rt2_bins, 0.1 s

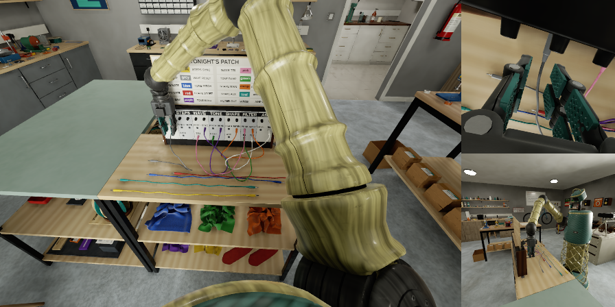R 879 -275 135, 2 -1 -100, -64 -77 -1, 28. Base. Head -37 40. Camera 119 -52 623, 61 -46 -65, -60 -80 0

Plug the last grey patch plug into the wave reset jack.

0 125 135 134 128 128 139 191 128 128 128 128 128
